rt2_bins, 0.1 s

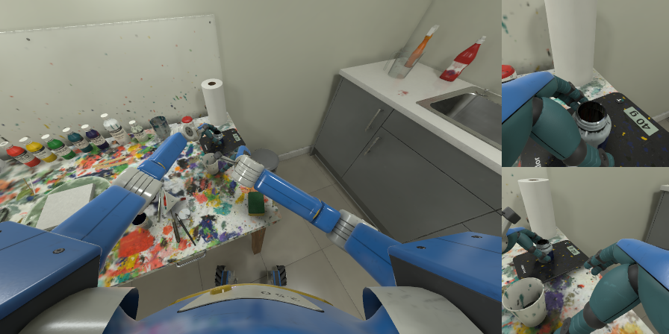R 561 80 141, 30 57 -76, 88 -47 0, 95, tips 15 -8 124, 21 102 125, 4 102 125. L 796 174 55, 19 -64 -75, -96 -29 0, 77, tips 15 -1 124, 21 -93 126, 4 -92 125. Base. Head 0 52. Camera 129 1 651, 61 0 -79, 0 -100 0

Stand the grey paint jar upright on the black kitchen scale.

0 128 128 128 128 128 128 4 128 128 128 128 128 128 128 128 128 128 129 128 128 128 128 51 128 128 128 128 127 128 128 128 128 128 128 128 128 128
